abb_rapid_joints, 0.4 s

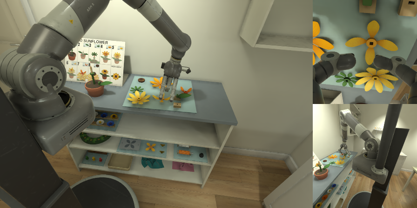R joints 0 52 -31 88 25 65 91, 634 -171 93, 1 19 -98, -93 -36 -8, 27, tips 0 -26 158, 30 125 157, 0 24 160, -30 125 157. Torso joints 857. Base. Camera -149 -453 608, 72 31 -62, 44 -90 5
MoveAbsJ [0.5,52.4,-30.5,88.5,25.1,65.5,91.1], vmax, fine, tool0;
g_MoveTo 26.9;
Set_thumb [0.0,-26.3,157.5];
Set_index [30.3,124.5,157.2];
Set_middle [0.0,23.9,160.5];
Set_ring [-30.3,124.5,157.1];
Set_torso [857.5];
Set_base [0.0,0.0,0.0];

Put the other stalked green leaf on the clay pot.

MoveAbsJ [9.9,65.9,-29.7,63.1,11.7,89.6,88.5], vmax, fine, tool0;
Set_thumb [0.0,-26.2,157.6];
Set_middle [0.0,24.0,160.4];
Set_ring [-30.3,124.5,157.2];
